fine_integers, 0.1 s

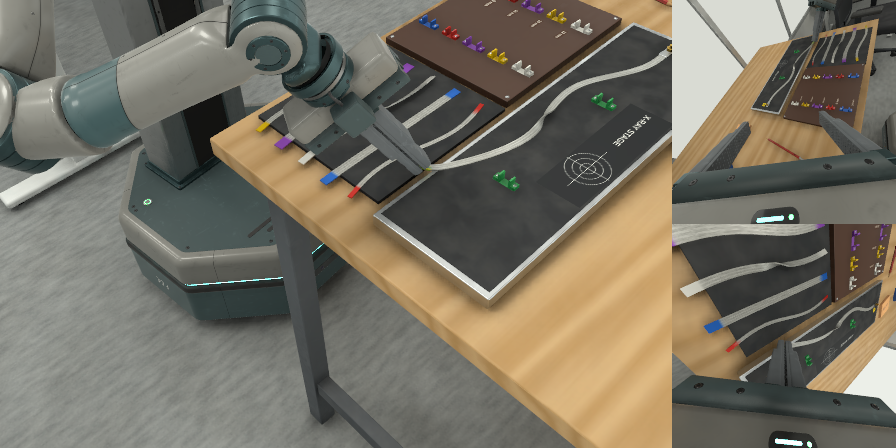R 689 -196 838, 32 47 -82, 46 68 58, 1. L 605 361 983, 51 -64 -57, -86 -41 -30, 128. Camera 1043 -678 1394, -48 46 -75, 74 67 -6
68941,-19586,83785,8328,27103,8569,109,60507,36144,98340,20774,-15451,13050,12800

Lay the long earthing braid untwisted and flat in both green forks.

68996,-19581,88087,10930,26780,9232,6,60490,36143,98353,20770,-15462,13064,12800
